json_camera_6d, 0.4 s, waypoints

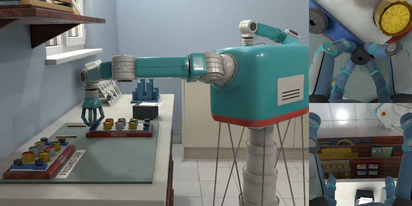R 480 -178 1832, 2 98 20, -77 14 -62, 126, tips 0 -73 123, 72 0 123, 0 72 123, -72 0 123. L -272 94 1564, 2 98 20, 100 0 -8, 20, tips 0 17 122, 17 0 122, 0 -17 122, -17 0 122. Base. Camera 457, -2 -98 -20
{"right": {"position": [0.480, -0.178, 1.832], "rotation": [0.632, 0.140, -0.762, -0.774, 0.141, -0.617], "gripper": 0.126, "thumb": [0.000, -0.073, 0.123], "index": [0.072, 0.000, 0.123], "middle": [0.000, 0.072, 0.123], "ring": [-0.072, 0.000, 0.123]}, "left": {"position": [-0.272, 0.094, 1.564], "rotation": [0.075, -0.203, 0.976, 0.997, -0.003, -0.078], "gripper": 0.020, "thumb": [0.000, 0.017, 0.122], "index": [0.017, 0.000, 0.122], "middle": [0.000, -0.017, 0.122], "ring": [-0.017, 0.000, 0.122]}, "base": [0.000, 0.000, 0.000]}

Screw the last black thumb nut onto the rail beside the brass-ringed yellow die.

{"right": {"position": [0.480, -0.179, 1.833], "rotation": [0.632, 0.141, -0.762, -0.775, 0.141, -0.617], "gripper": 0.126, "thumb": [0.000, -0.073, 0.123], "index": [0.072, 0.000, 0.123], "middle": [0.000, 0.072, 0.123], "ring": [-0.072, 0.000, 0.123]}, "left": {"position": [-0.273, 0.092, 1.564], "rotation": [0.738, -0.150, 0.658, 0.675, 0.135, -0.726], "gripper": 0.006, "thumb": [0.000, 0.000, 0.113], "index": [-0.007, 0.000, 0.108], "middle": [0.000, 0.005, 0.110], "ring": [0.006, 0.000, 0.109]}, "base": [0.000, 0.000, -0.001]}
